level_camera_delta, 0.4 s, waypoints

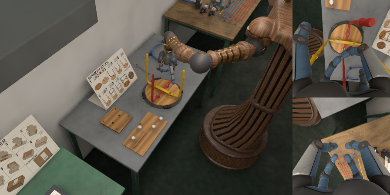R 654 1190 2082, 0 100 0, 13 0 99, 40, tips 0 -30 179, 30 0 179, 0 30 179, -29 0 178. L 151 1268 1354, 1 100 -1, -95 1 -33, 6, tips 0 13 163, 122 0 174, 0 -13 163, -121 0 175. Base. Camera 1579, 1 75 66, 100 -1 0

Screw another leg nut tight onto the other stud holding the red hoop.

R500500500500500500501i500500500m500500500r500500500 L517632573500499501494t500497498i500500500m499504498r500500500 B500500500
